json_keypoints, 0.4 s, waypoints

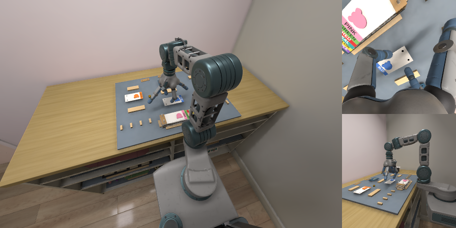R 507 6 1034, -1 3 -100, 98 21 -1, 51, tips 0 -35 157, 124 0 138, 0 35 158, -124 0 138. Base. Head -17 53. Camera 11 142 1544, 57 -17 -80, -29 -96 0
{"arm": {"points": [508.3, 3.2, 1154.0, 472.1, -1.1, 1034.2, 541.9, 14.0, 1033.8], "thumb": [0.0, -35.5, 157.3], "index": [123.7, 0.0, 138.5], "middle": [0.0, 34.9, 157.7], "ring": [-123.7, 0.0, 137.9]}, "base": [0.0, 0.0, 0.000], "head": [-0.290, 0.927]}

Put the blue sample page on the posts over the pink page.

{"arm": {"points": [520.3, 0.1, 1136.0, 484.2, 0.6, 1016.2, 555.4, 0.5, 1015.9], "index": [123.9, 0.0, 138.2], "middle": [0.0, 35.0, 157.6], "ring": [-123.9, 0.0, 137.7]}, "head": [-0.297, 0.918]}
